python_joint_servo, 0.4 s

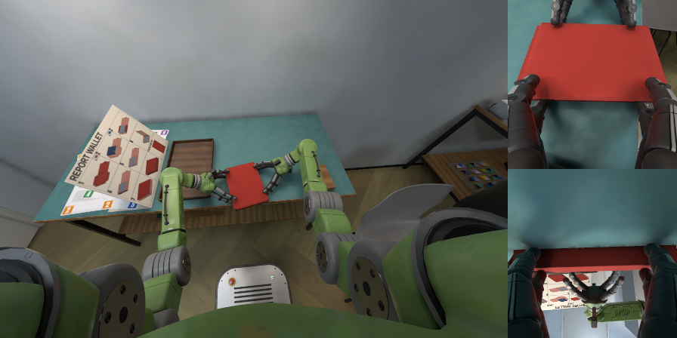R joints 9 20 29 34 95 -128 -153, 540 -84 25, -17 78 -61, -98 -21 1, 126, tips 17 -74 147, 18 74 147, -18 73 147, -18 -74 147. L joints 10 -19 59 52 85 -109 38, 505 78 39, 16 -75 -65, -98 -21 0, 126, tips 18 75 146, 18 -74 146, -18 -70 148, -18 70 148. Torso joints 686. Base. Head -5 55. Camera 106 -6 741, 57 -5 -82, -9 -100 0
right.servo_j([0.163, 0.347, 0.514, 0.591, 1.664, -2.242, -2.663])
right.gripper.move(0.126)
right.move_thumb(0.017, -0.074, 0.147)
right.move_index(0.018, 0.074, 0.147)
right.move_middle(-0.018, 0.073, 0.147)
right.move_ring(-0.018, -0.074, 0.147)
left.servo_j([0.176, -0.327, 1.030, 0.905, 1.480, -1.904, 0.664])
left.gripper.move(0.126)
left.move_thumb(0.018, 0.075, 0.146)
left.move_index(0.018, -0.074, 0.146)
left.move_middle(-0.018, -0.070, 0.148)
left.move_ring(-0.018, 0.070, 0.148)
torso.move(0.686)
base.move(0.000, 0.000, 0.000)
head.move(-0.088, 0.959)

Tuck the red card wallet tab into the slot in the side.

right.servo_j([0.169, 0.351, 0.509, 0.586, 1.668, -2.245, -2.670])
right.move_thumb(0.018, -0.074, 0.147)
right.move_index(0.018, 0.071, 0.148)
right.move_ring(-0.018, -0.073, 0.147)
left.servo_j([0.186, -0.332, 1.041, 0.906, 1.492, -1.921, 0.672])
left.move_thumb(0.018, 0.074, 0.147)
left.move_middle(-0.018, -0.073, 0.146)
left.move_ring(-0.018, 0.074, 0.146)
head.move(-0.090, 0.959)
